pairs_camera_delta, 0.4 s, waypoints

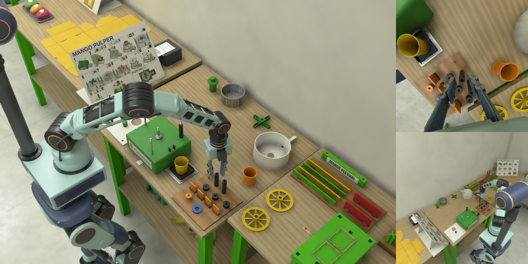R 76 162 1765, 1 69 72, 94 -25 23, 36. Base. Camera 2264, 0 -69 -72

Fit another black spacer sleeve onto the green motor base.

position x=+0 y=+11 z=+12 rotation rx=+0.0 ry=+0.1 rz=+0.0 | base forward=-1 left=+0 turn_left=+0.0
